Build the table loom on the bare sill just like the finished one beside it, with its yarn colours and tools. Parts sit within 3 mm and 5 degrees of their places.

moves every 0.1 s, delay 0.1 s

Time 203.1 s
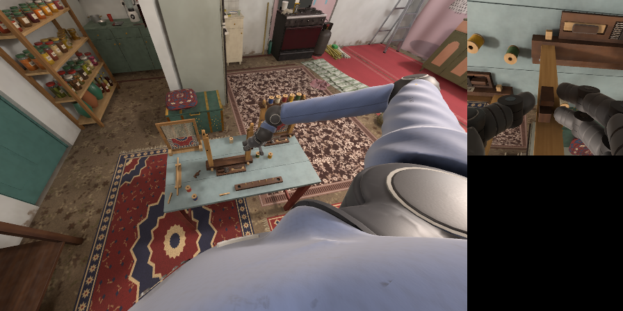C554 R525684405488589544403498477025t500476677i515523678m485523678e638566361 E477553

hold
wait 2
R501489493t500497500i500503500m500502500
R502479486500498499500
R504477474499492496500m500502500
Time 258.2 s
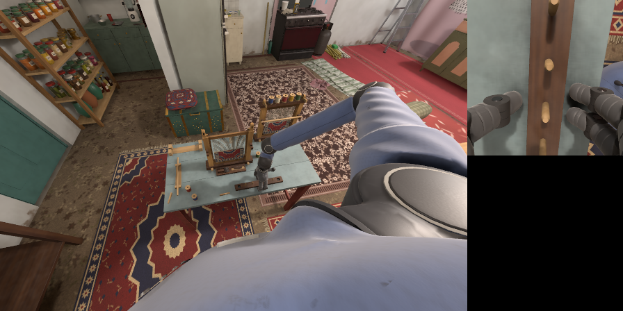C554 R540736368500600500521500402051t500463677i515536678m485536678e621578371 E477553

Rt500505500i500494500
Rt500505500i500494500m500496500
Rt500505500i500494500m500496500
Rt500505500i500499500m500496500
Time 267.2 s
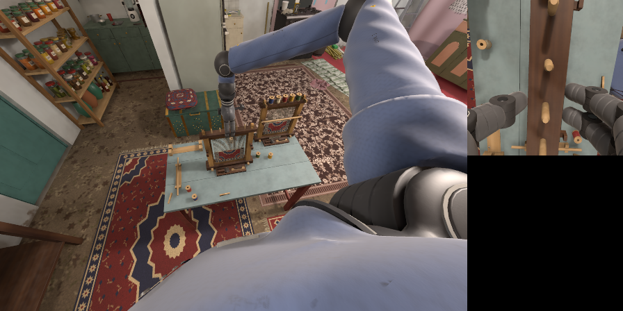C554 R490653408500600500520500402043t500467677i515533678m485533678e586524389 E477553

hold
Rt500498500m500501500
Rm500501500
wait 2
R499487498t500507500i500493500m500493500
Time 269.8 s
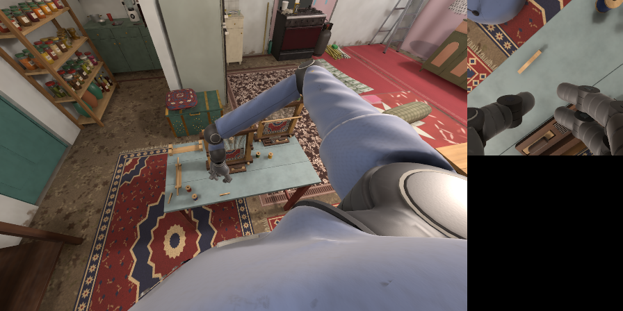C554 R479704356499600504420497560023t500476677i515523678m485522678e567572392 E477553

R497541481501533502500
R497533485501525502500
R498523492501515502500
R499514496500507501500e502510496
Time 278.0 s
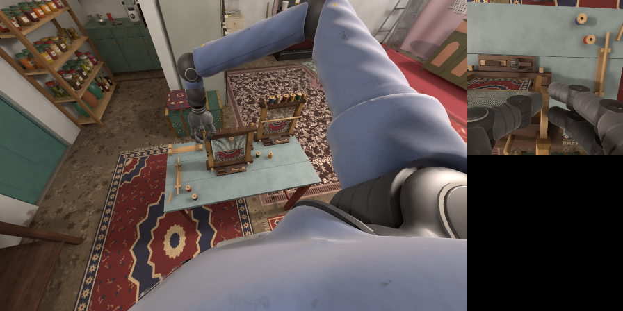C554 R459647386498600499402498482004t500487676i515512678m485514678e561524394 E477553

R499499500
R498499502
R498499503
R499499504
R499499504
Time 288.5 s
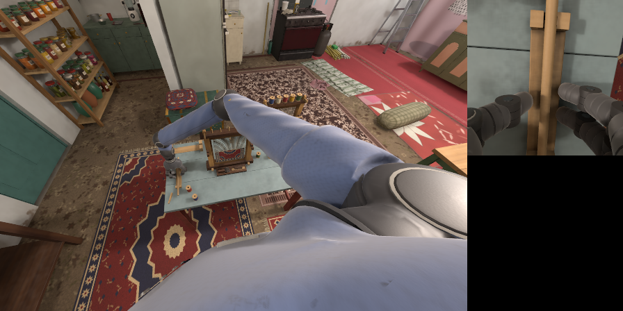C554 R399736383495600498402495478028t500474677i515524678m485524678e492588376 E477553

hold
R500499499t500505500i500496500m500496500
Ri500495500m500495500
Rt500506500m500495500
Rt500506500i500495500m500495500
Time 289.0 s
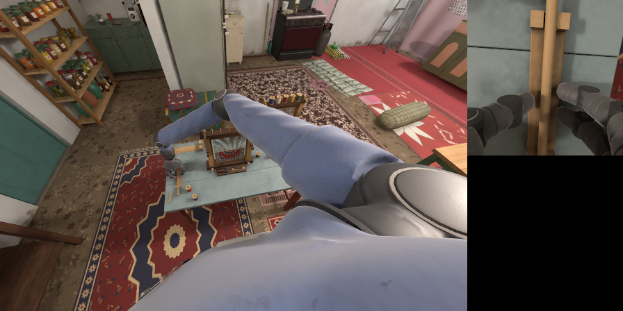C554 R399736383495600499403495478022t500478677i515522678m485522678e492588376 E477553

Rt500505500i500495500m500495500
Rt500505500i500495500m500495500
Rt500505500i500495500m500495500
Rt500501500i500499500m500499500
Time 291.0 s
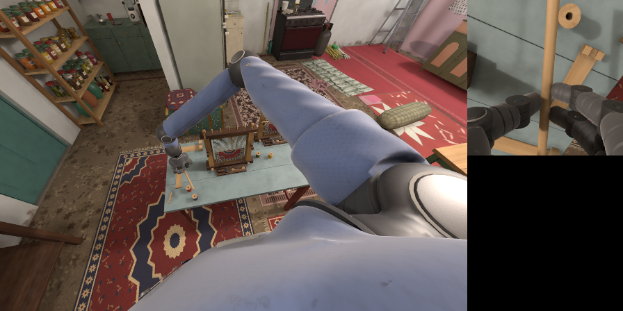C554 R422704377491597521420506440007t500486676i515515678m485515678e511551390 E477553

R545453489514477493500e525468507
R550456493515476491500e528474506
R553461497516476490500e533485506
R556469503516477489500e534488505
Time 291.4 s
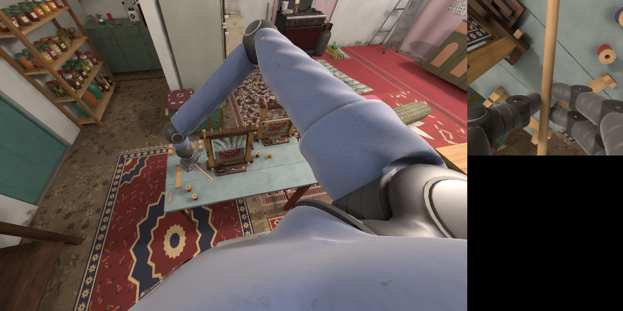C554 R443684375488591539448528419007t500486676i515515678m485515678e524539394 E477553

R560477509517477488500e527484503
R561487515517478487500e526486502
R559492520517480487500e532495503
R554499519515483487500e546514503
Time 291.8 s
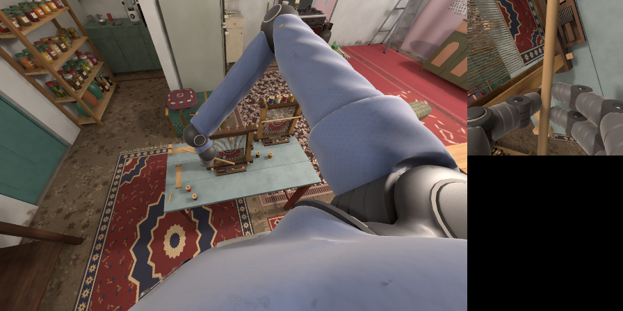C554 R469674380486582556483554417007t500486676i515515678m485515678e538533395 E477553

R548500517513486488500e550520502
R538501514510490491500e546519502
R527501511508493493500e543520499
R517502509505495495500e541519497
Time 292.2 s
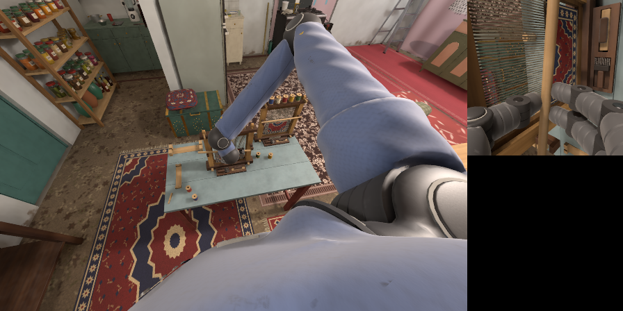C554 R488675388485573566508568427007t500486676i515515678m485515678e557542396 E477553

R510502508504497497500e536514497
R506503505e530511495
R502501504502499499500e526509497
R500502501e523512496
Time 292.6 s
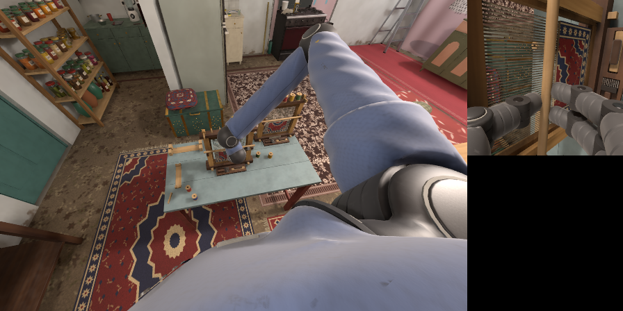C554 R492676392485571569513571430007t500486676i515515678m485515678e567545395 E477553

R499501500e521510496
Re515505497
hold
hold
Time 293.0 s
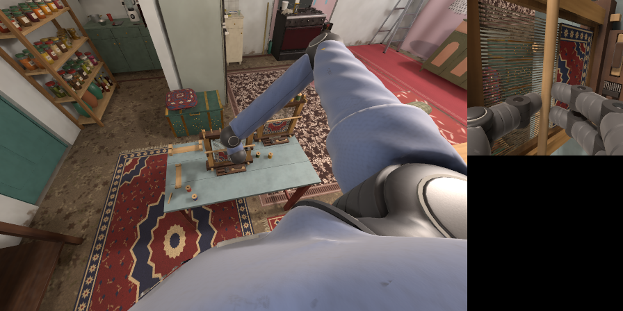C554 R492677393485570569515571431007t500486676i515515678m485515678e573550394 E477553

hold
hold
hold
R498498497
R498497496
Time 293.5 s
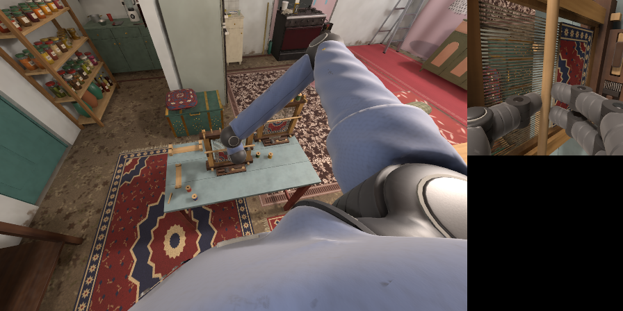C554 R492677393485570570514571431007t500486676i515515678m485515678e573550394 E477553

hold
hold
hold
R499499498
R499501500e513505497
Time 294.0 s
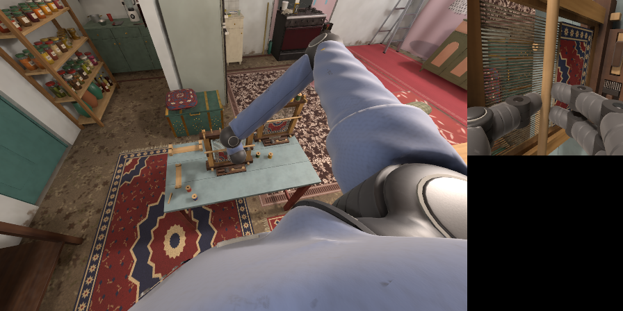C554 R492677393485570569515571431007t500486676i515515678m485515678e572550394 E477553

R499503501500500499500t500511496i500490496e516510496
R500503501e518510495
R499502501e518508495
R498502500e517508495
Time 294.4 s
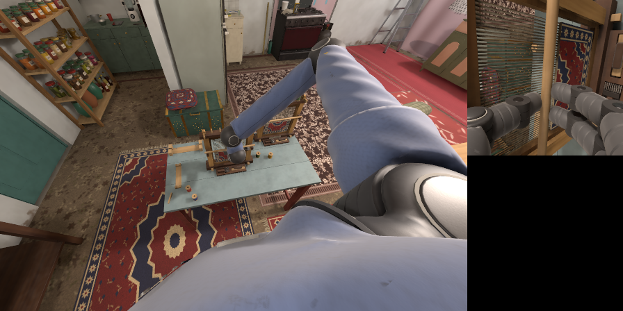C554 R492679395486571569515571431007t500486676i515515678m485515678e577554393 E477553

R498502501e517508494
R498501502500500500500e517507494
R499502501e514505495
R498502501e510501496
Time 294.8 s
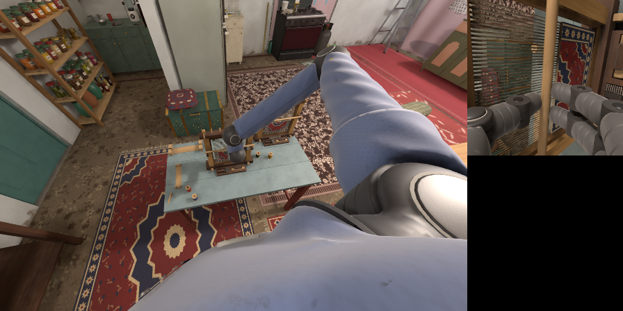C554 R492681396486571569515571431007t500486677i515515678m485515678e583559391 E477553

R498502500500500500500e507499498
R498502498
R498503498
hold
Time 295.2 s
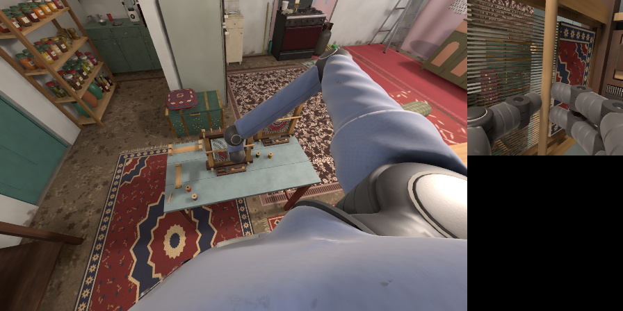C554 R492683397486571569515571431007t500485677i515515678m485515678e584560391 E477553

hold
R499498497
hold
R499498498
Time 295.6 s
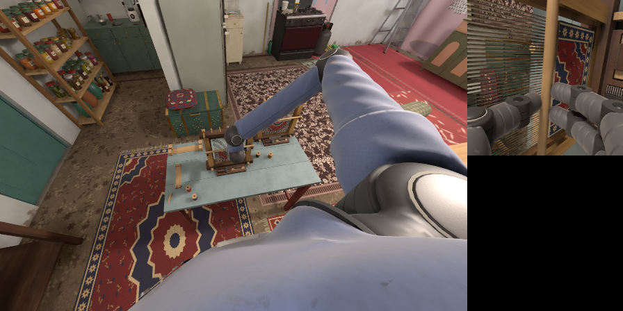C554 R492683397486571569515571431007t500485677i515515678m485514678e584560391 E477553

R498498500
hold
R499498497
R499499496
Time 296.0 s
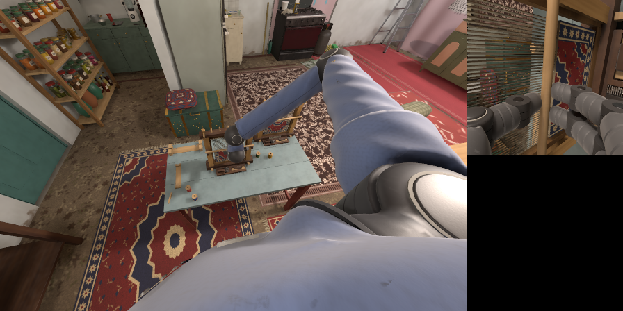C554 R491683398486571569515571431007t500485677i515515678m485514678e584560391 E477553

R499499495
hold
R499498497
R499498497500501500500
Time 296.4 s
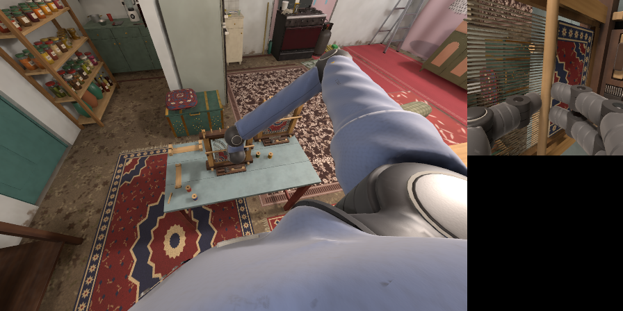C554 R492683397486571569515571431007t500485677i515515678m485514678e584560391 E477553

hold
hold
hold
Rt500506497i500495498m500495498
Rt500501500i500499500m500499500
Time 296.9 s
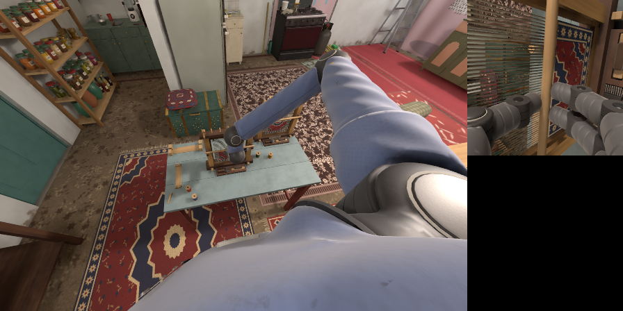C554 R492683397486571569514571431007t500485677i515515678m485514678e584561391 E477553

Rt500499500i500501500m500501500
Rt500498500i500503500m500503500
R499498498t500497500i500504500m500504500
Rt500495500i500505500m500505500
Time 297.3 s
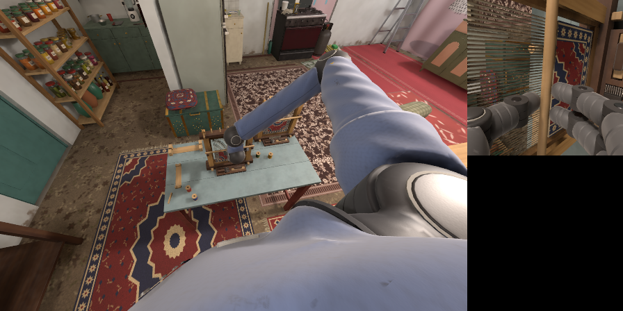C554 R492683397486571569514571431011t500483677i515517678m485517678e583561391 E477553

Ri500502500m500503500
Ri500501500
hold
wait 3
R499491488500500499500t500498500i500503500m500502500
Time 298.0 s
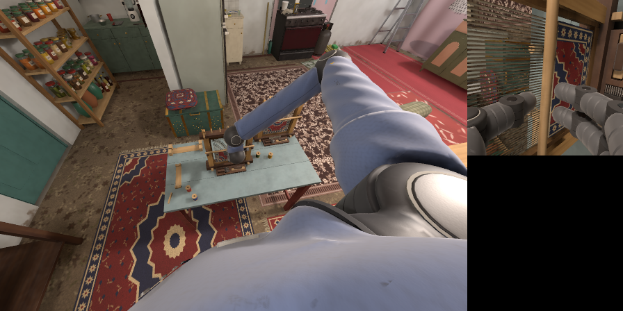C554 R492683397486571569514571431019t500478677i515520678m485520678e584561391 E477553

R496485478499499498500e484504504
R484490472497495494500m500502500e462502508
R471501468495491489500e443504510
R458512465493488486500e434508508
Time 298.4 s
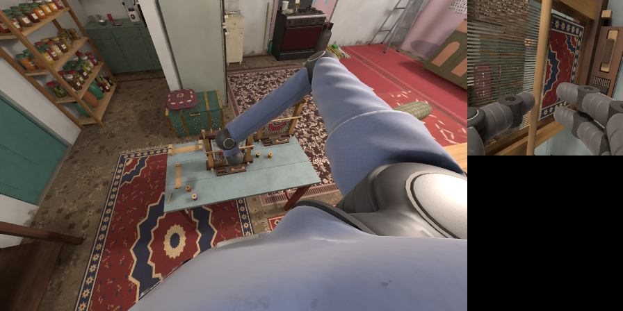C554 R486681386487575565526566429024t500476677i515523678m485522678e567563394 E477553

R450519463491486484500e433510505
R449522463490484484500e441513500
R449522463489483485500e448514496
R449522464489482486500
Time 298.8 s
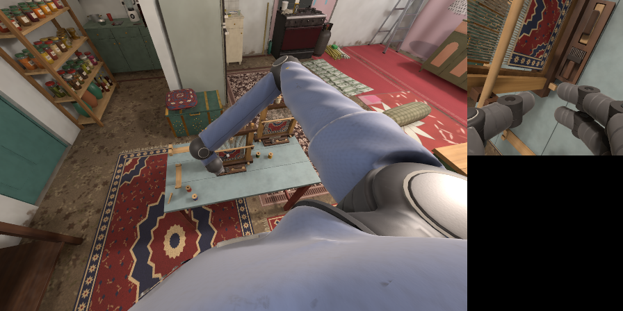C554 R466691370492586551556546431024t500476677i515523678m485522678e539568394 E477553

R447522467489481487500e455513493
R447523471488482489500e452499493
R446523475488482490500e452497491
R444523479488480491500e460509488
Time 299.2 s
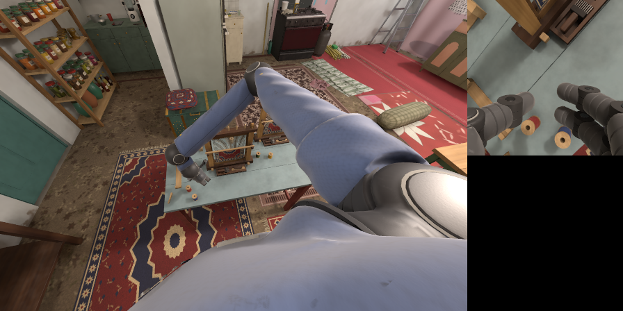C554 R445701359497593537578525443024t500476677i515523678m485522678e521570391 E477553

R444524482488480492500e465515487
R443525486487480493500
R441525488487480494500
R443524489487480495500
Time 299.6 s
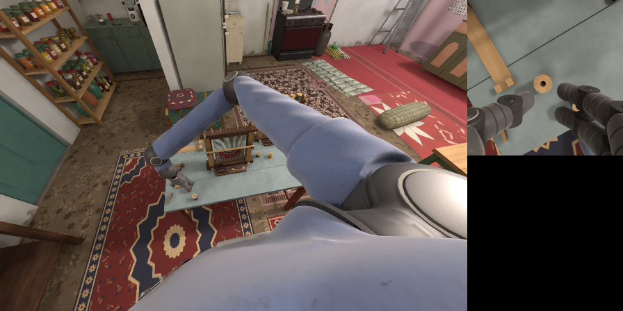C554 R421712351502598519594504467024t500476677i515523678m485522678e501575384 E477553

R446522490488481496500e464522477
R454520492490484498500e469522478
R466518494493488499500
R480515497496493500500
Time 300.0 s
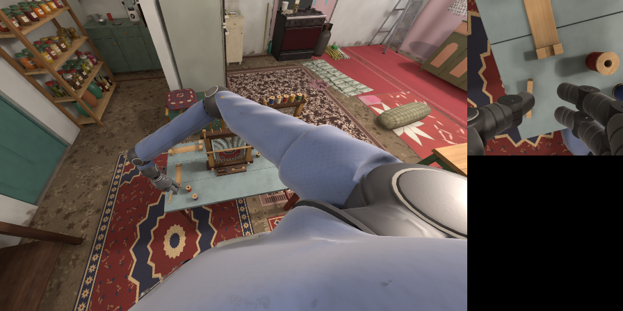C553 R399723346506600503600494493024t500476677i515523678m485522678e485583374 E477553

R490512498498496501500
R497506499
R500501500
hold
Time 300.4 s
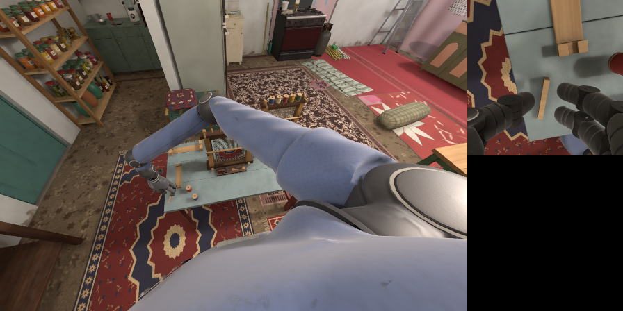C553 R395727346506600500600494499024t500476677i515523678m485522678e479587369 E477553

hold
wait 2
R500499500
R501500501
hold
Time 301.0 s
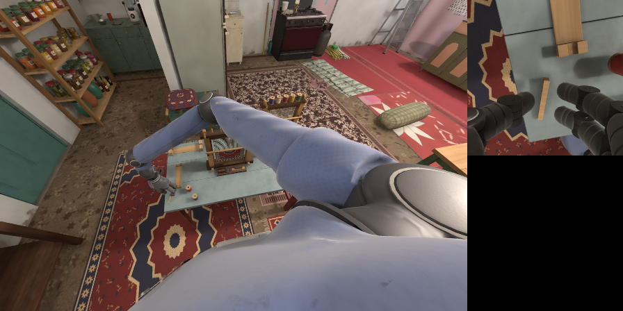C553 R395727346506600500600494498024t500476677i515523678m485522678e480587370 E477553

hold
hold
R501511499
R502522500
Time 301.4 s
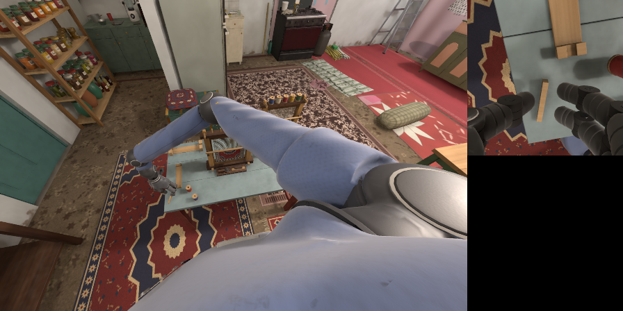C553 R395727346506600500600494498024t500476677i515523678m485522678e480587370 E477553

R501523500
R500517501
R501510499
hold
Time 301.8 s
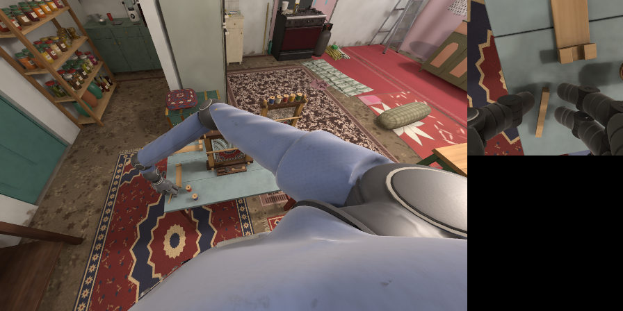C553 R395737347506600500600494498024t500476677i515523678m485522678e479593367 E477553

R501501499500500499500
Rt500498500
hold
Rt500504500i500496500m500495500
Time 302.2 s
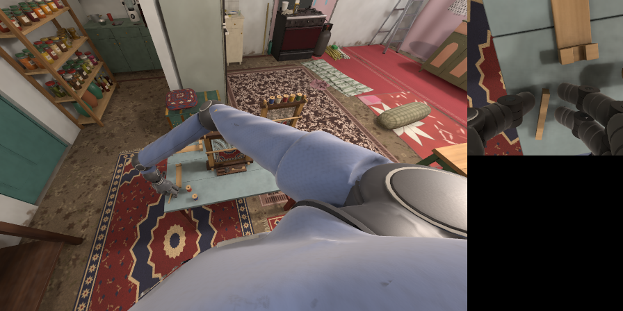C553 R395737347506600500600494498024t500477676i515523678m485522678e479593367 E477553

R501499499i500495500
R501498499m500495500
Rt500504500i500495500m500495500
Rt500504500i500495500m500495500
